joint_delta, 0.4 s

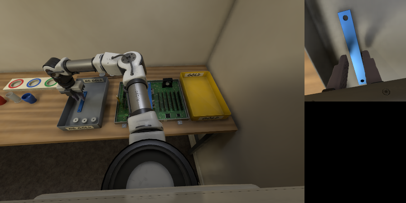R joints -3 94 -100 80 -83 81 80, 677 405 855, -1 1 -100, 4 -100 -1, 26. Torso joints 629. Base. Head -2 54. Camera 243 -3 1410, 58 -2 -81, -4 -100 0

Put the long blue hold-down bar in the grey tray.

R568565553569550549502503
